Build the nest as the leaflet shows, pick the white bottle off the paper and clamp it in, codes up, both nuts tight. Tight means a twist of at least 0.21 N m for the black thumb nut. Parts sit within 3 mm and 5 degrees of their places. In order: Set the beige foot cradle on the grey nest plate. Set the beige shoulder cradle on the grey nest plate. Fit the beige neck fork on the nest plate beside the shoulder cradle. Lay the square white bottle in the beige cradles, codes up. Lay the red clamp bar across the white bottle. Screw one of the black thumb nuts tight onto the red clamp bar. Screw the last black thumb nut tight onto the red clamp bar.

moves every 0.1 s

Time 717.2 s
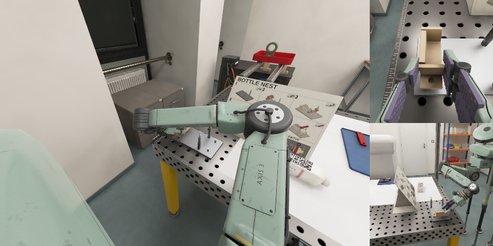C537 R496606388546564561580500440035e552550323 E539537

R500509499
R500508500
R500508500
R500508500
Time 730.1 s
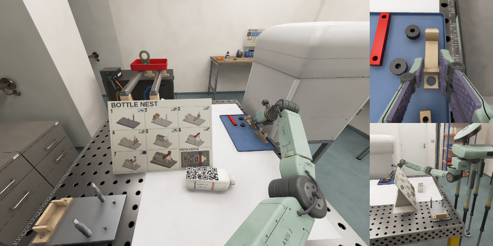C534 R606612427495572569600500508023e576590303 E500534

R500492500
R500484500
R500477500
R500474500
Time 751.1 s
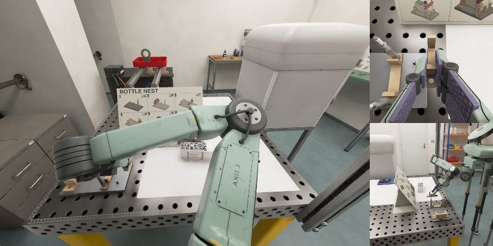C534 R446597339496575566600500507011e534547328 E500534

R473515482
R485509488
R493504494
hold
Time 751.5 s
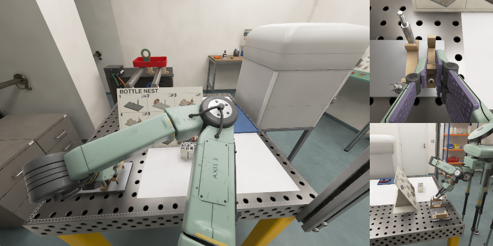C534 R438601334496576565600500507011e522547332 E500534

hold
hold
R501506500
R501511500
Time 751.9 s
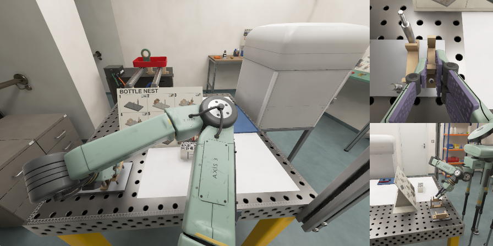C534 R438602334495576565600500507011e522548332 E500534

R501512500
R500509500
R500508500
R500508500
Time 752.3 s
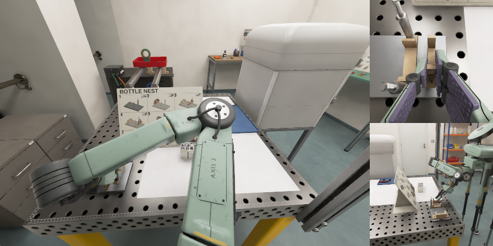C534 R438607334495576565600500507011e522549333 E500534

R500508500
R500508500
hold
R500502500500499500500
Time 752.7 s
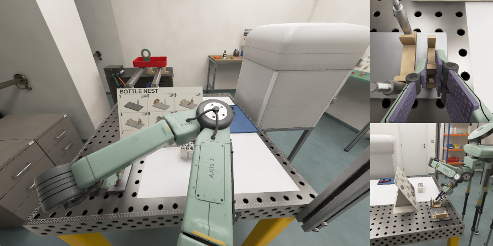C534 R438609334495576565600500507011e521550334 E500534

hold
hold
R500501500500500500510
hold
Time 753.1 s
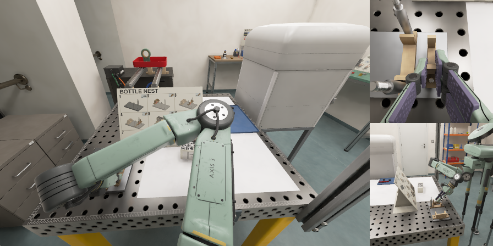C534 R438609334495576565600500508011e521551334 E500534

hold
hold
R500498500
R500491499
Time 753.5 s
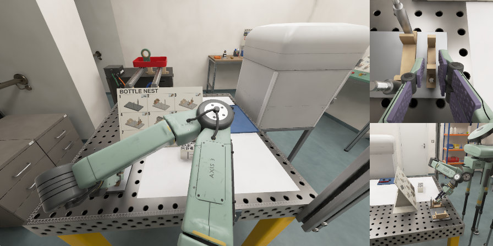C534 R438609334495576565600500508021e522551334 E500534

R500482497
R501477496
R501476496
R503475499500499500500
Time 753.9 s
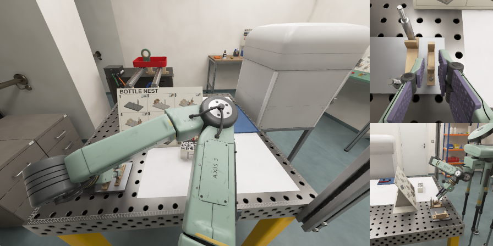C534 R438601332495576565600500508021e523547332 E500534

R505476502500496500500
R509480507500492500500
R514485513500488499500
R520490519499485499500
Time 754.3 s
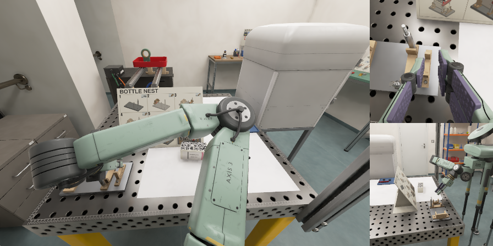C534 R442592335488576564598500519021e534547329 E500534

R524494521499483500500
R529497520499481500500
R533498517500481500500
R536498514500481500500
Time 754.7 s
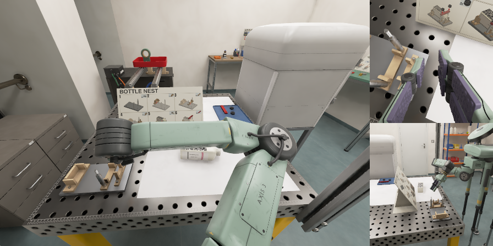C534 R452590342474577558591500541021e559562319 E500534

R539499512500481500500e548550462
R540500511500481499500
R540501511499481499500
R540500512499481499500
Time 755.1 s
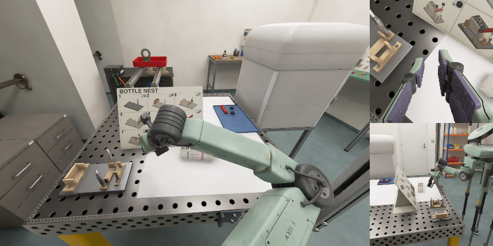C534 R471590348458577547574500567021e576582303 E500534

R539500513500481499500
R538501514500481499500
R537501514499481499500
R538500515499481498500
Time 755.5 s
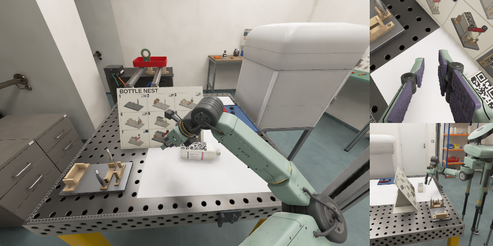C534 R487590354447578533553500585021e581594293 E500534

R538500516500481498500
R538501517500481498500
R541503519500481499500
R542504520500482499500
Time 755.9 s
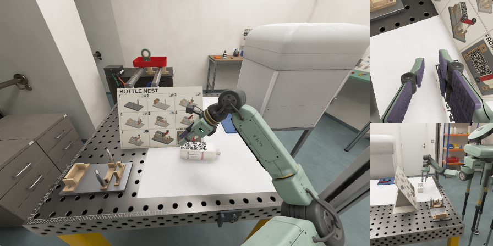C534 R501590360442579519531500595021e581597292 E500534

R543506520500483498500e498492506
R535506516500487498500e502483502
R527505512500491498500e505480497
R515503506500495499500e503486499
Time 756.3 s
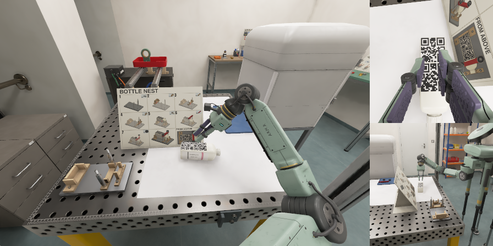C534 R517592367439579505509500600021e581593293 E500534

R505500502
hold
hold
R499503500501500499540
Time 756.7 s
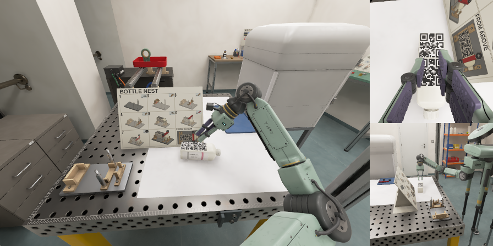C534 R520593368439580503506500600021e582591293 E500534

R498505501501500499540
R497507501500500500540
R497507500500501500540
R498506500500501500540
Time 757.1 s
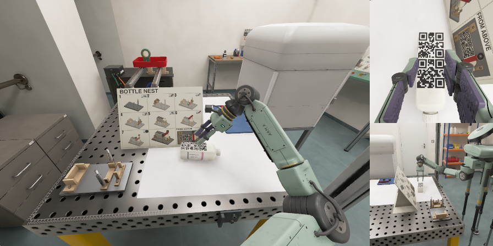C534 R519595369440580504506500600044e581593293 E500534

R498506500500500500534
R498506500
R497506500
R498506500
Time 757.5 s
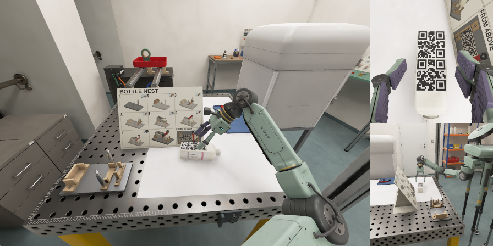C534 R518598369440580504506500600078e581595293 E500534

R498507500
R497512500
R494517500
R492521501
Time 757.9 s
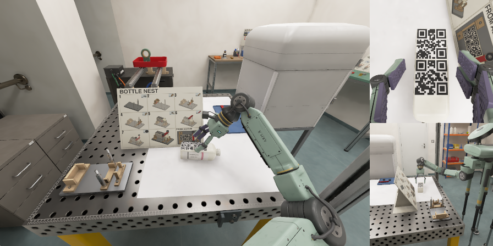C534 R516603369440580504506500600078e581598292 E500534

R492523501
R494521500
R496514500
R498507500
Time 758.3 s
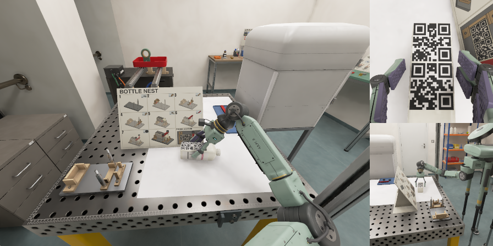C534 R514611369440580504506500600078e580603291 E500534

R499503500
R500500500
hold
R500499500500500500466
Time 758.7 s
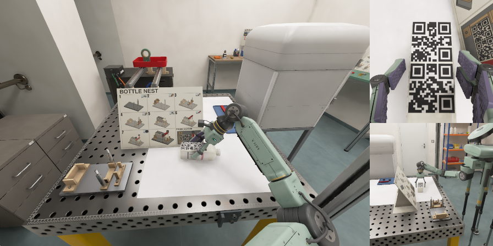C534 R513612369440580504506500600078e580603291 E500534

hold
R500500500
hold
hold
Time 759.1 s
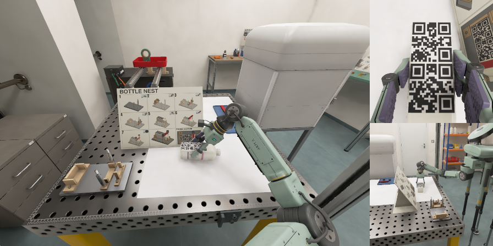C534 R513611369440580504506500600058e580603291 E500534

hold
hold
hold
R500499500
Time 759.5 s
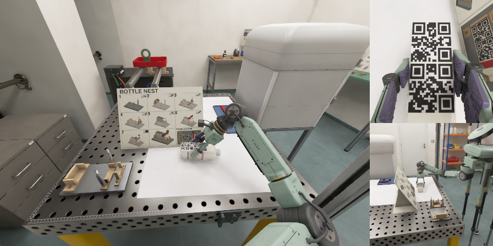C534 R513611369440580504506500600057e580603291 E500534

R500491500
R500482500
R499476500
R496474499
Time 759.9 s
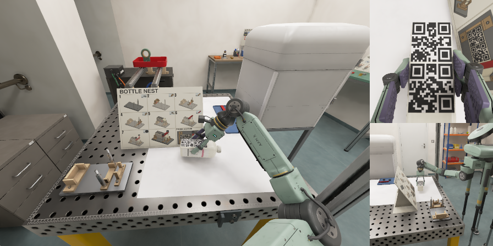C534 R513605369440580504507500600057e580599293 E500534

R490470497500499500500
R484466495
R476459493500499500500
R470456491500498501500
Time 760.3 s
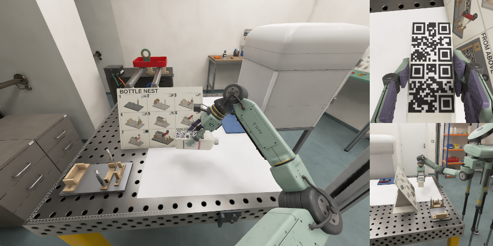C534 R507591367440580504506500600057e579590297 E500534

R464457489
R459463487500498500500
R453473486500498500500
R448481485500498501500
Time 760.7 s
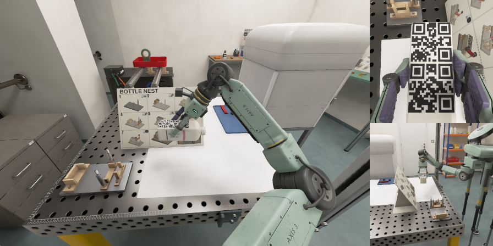C534 R490575362441580502503500600057e575579305 E500534

R446490484500498501500
R446497484500497501500
R446500484
R444500483500498501500
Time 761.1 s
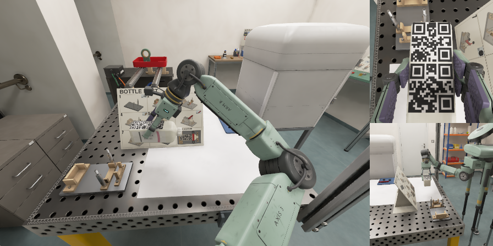C534 R467573355440580500499500600057e567574314 E500534

R444500483500498500500
R445500484500498500500
R444500484500498501500
R445500484500498501500
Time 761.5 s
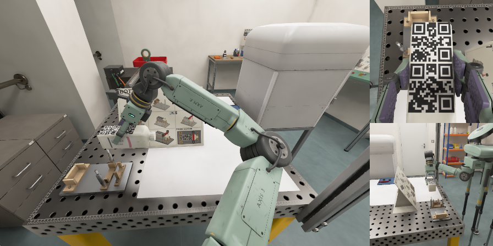C534 R443573347440580498496500600057e555567323 E500534

R446503484500498501500
R445506483500498501500
R447513485
R452519486501499501500
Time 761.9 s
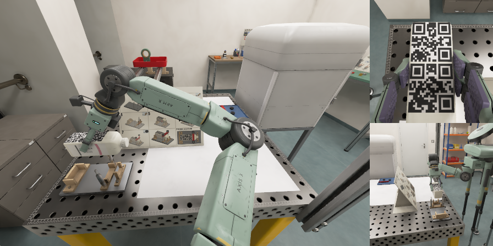C534 R421576340440580496494501600057e540562331 E500534

R467529491
R482535495
R494534499500500500500
R499529501
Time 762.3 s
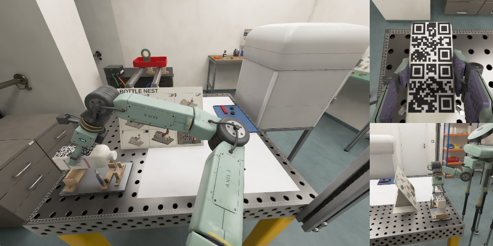C534 R411588337440580496493500600057e534565334 E500534

R500517501
hold
R501500500500500500500
hold
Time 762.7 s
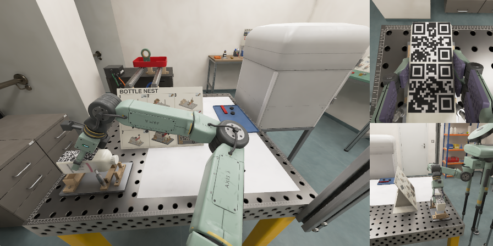C534 R411593337440580496493500600057e535568334 E500534

R500501500
R500506500
R500512499
R501513500
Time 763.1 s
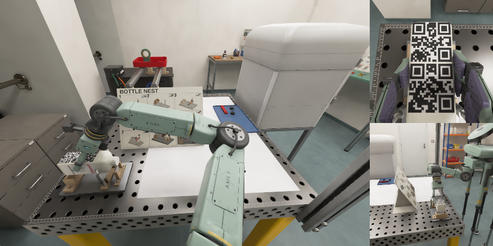C534 R411595337440580496493500600057e535569334 E500534

R501510500
R500509500
R500510500
R500512500
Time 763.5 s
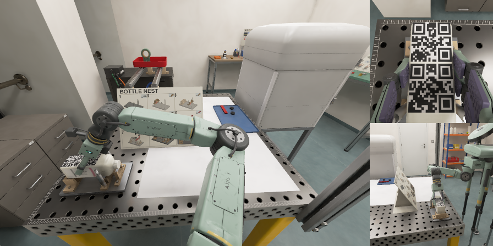C534 R411600337440580496493500600057e536571334 E500534

R500514500
R500512500
R500510500
R500506500
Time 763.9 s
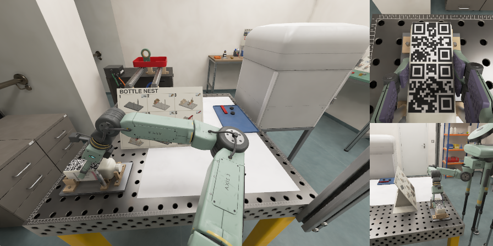C534 R411605337440580496493500600057e536574334 E500534

hold
hold
R500500500500500500510
hold
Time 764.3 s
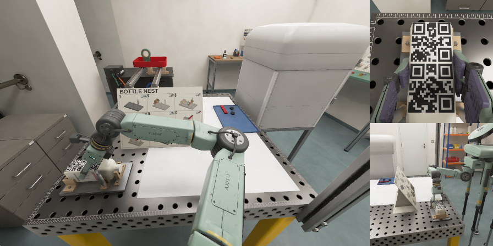C534 R411605337440580496493500600058e536574334 E500534

hold
hold
R501495500
R502487500
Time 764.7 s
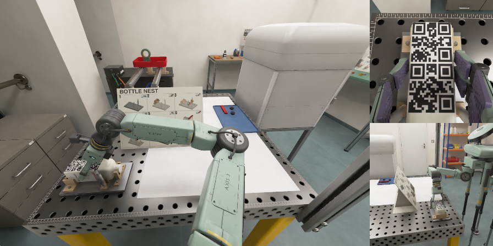C534 R411605337440580496493500600067e537573334 E500534

R504480500
R504477501
R504476501
R503475502500501499500
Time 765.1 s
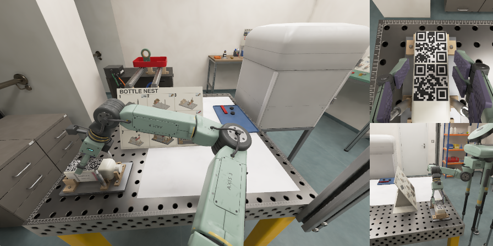C534 R413595337440580496493500600067e537569333 E500534

R504472505500502499500
R505466508500503499500
R506459512500505498500
R507453515500506497500
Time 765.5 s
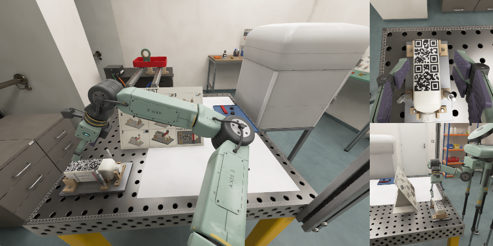C534 R415581341441581499498500600067e536561332 E500534

R508453521499508497500e491473496
R511458529499511496500
R515468538500514495500
R519481545500516494500
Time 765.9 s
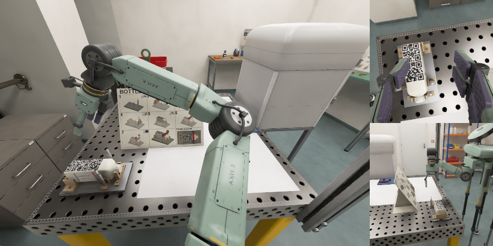C534 R420564353447584507513501599067e533549330 E500534

R520488548499517493500
R521484549498517493500e484492502
R519477545499515494500e479492503
R518472544499515495500e475490503
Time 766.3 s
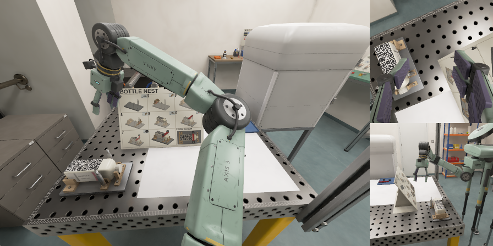C534 R428556372457589515536501593067e527544329 E500534

R517468541499514495500e470486501
R516468538499512495500e467483499
R514471534499509496500
R510477526500506498500
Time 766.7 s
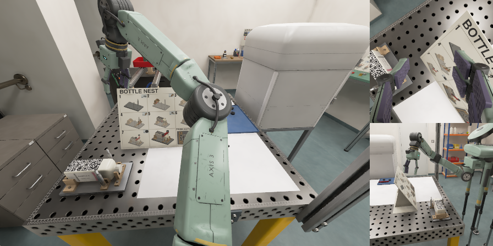C534 R435543389466592519551501586067e513537329 E500534

R506487516501504499500
R502495507501502499500
R500499502
hold
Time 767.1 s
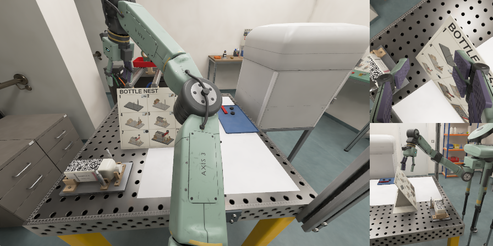C534 R437539393468592520554500584067e509535328 E500534

hold
B503499498
B511494492
B523488483
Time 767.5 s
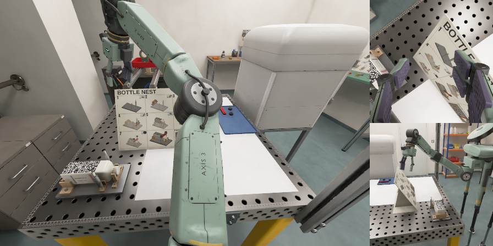C534 R436539393468592521554500584067e510535329 E500534

B535481474
B544477468
B551472462
B555469459
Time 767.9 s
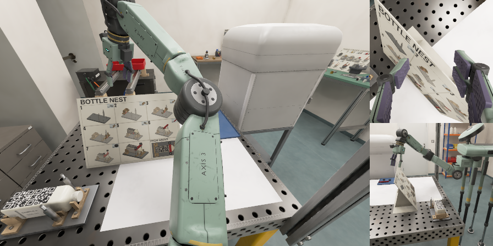C534 R436539393468592521554500584067e506535325 E500534

B556468458
B555469459
B551472461
B544476467
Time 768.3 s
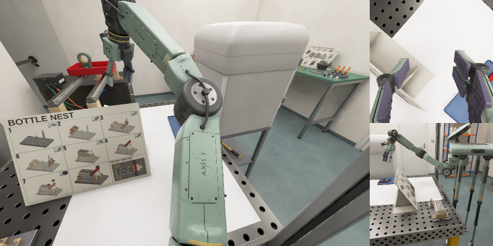C534 R437540393468592520554500584067e506535325 E500534

B536480472
B525486481
B514493489
hold
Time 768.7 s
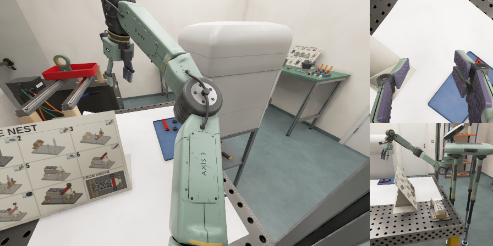C534 R437540393467592520554500584067e509535328 E500534

hold
hold
hold
hold
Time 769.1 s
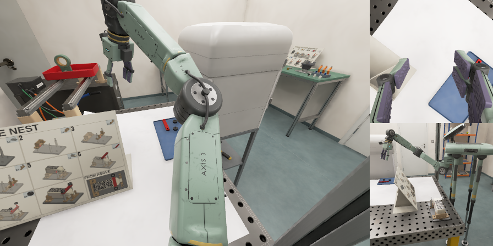C534 R436539393468592521554500584067e509535328 E500534

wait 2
E508501
E530504
E563509
E596513
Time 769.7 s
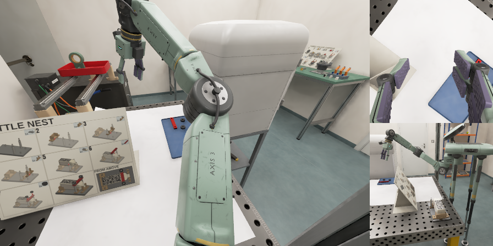C535 R452539399470592524562500579067e518534327 E506535

E623517
E634518
E630518
E612515
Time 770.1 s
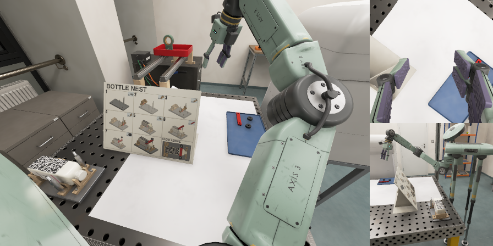C539 R543538402486592536593500536067e564533307 E536539

E580511
hold
hold
hold
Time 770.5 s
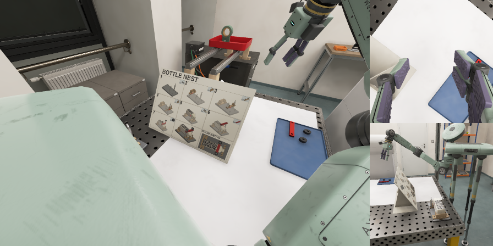C541 R587537385496592538600500510067e581533288 E552541

hold
hold
hold
hold
R506509499499503500473
